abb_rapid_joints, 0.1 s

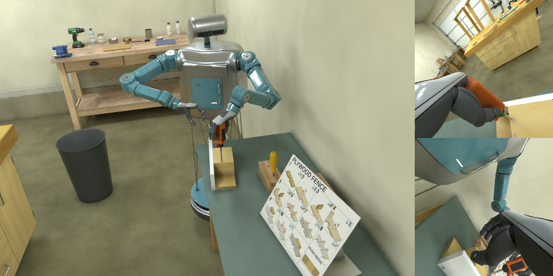R joints 78 42 -96 121 101 -18 -60, 354 31 184, 25 52 -81, -36 83 43, 40, tips 15 20 125, 21 74 125, 4 75 125. L joints 62 38 -32 83 68 -80 -14, 590 246 238, 1 -6 -100, -77 64 -4, 32, tips 28 -23 124, 15 -71 124, 4 -67 124. Torso joints 333. Base. Camera 2014 795 1055, -81 -35 -47, -36 93 -8
T_ROB_R: MoveAbsJ [78.0,42.0,-95.9,120.6,101.1,-17.8,-60.1], vmax, fine, tool0;
T_ROB_R: g_MoveTo 39.8;
T_ROB_R: Set_thumb [15.3,19.6,124.5];
T_ROB_R: Set_index [20.9,74.3,125.2];
T_ROB_R: Set_middle [3.9,74.6,125.0];
T_ROB_L: MoveAbsJ [62.0,37.9,-32.3,83.0,68.3,-79.9,-14.1], vmax, fine, tool0;
T_ROB_L: g_MoveTo 31.6;
T_ROB_L: Set_thumb [28.1,-22.6,123.6];
T_ROB_L: Set_index [15.3,-71.0,124.4];
T_ROB_L: Set_middle [3.5,-67.3,123.6];
Set_torso [332.9];
Set_base [0.0,0.0,0.0];

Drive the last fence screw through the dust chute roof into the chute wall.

T_ROB_R: MoveAbsJ [77.9,41.7,-95.6,120.2,101.7,-18.1,-60.5], vmax, fine, tool0;
T_ROB_R: g_MoveTo 39.9;
T_ROB_R: Set_thumb [15.0,19.9,124.1];
T_ROB_R: Set_index [21.2,74.5,124.8];
T_ROB_R: Set_middle [4.0,73.9,125.1];
T_ROB_L: MoveAbsJ [60.9,37.6,-32.9,82.0,68.2,-79.0,-16.5], vmax, fine, tool0;
T_ROB_L: g_MoveTo 16.6;
T_ROB_L: Set_thumb [21.9,-68.0,101.9];
T_ROB_L: Set_index [19.7,-39.9,112.3];
T_ROB_L: Set_middle [4.9,-55.2,119.1];
Set_base [0.2,-0.1,0.0];
